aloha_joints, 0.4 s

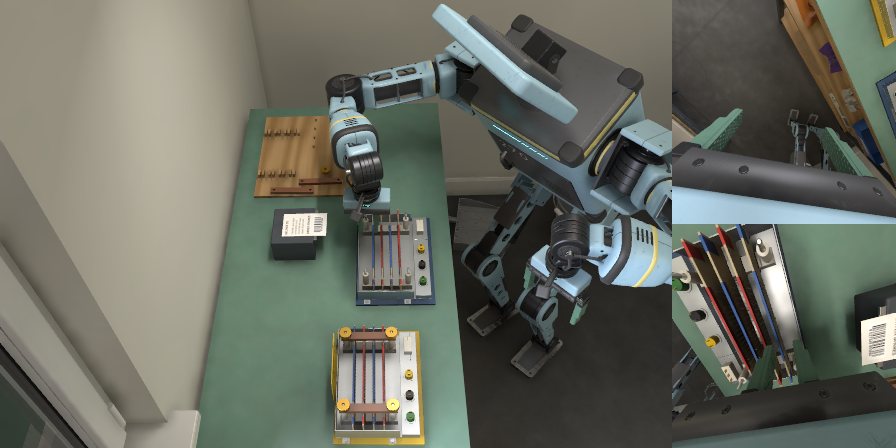R joints 116 36 -81 101 88 -97 19, 519 -164 101, 0 0 -100, 71 -70 0, 26. L joints 141 65 -92 118 106 -101 54, 429 317 201, -1 -1 -100, 0 -100 1, 110. Torso joints 358. Base. Camera 1243 713 1445, -38 -53 -76, -76 64 -7
[2.457, 1.141, -1.605, 2.054, 1.845, -1.754, 0.937, 1.00, 2.028, 0.631, -1.410, 1.756, 1.533, -1.697, 0.329, 0.23, 0.358, 0.000, 0.000, 0.000]

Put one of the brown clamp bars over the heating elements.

[2.457, 1.141, -1.605, 2.053, 1.845, -1.754, 0.937, 1.00, 2.049, 0.763, -1.405, 1.769, 1.558, -1.705, 0.505, 0.30, 0.358, 0.000, 0.000, 0.000]
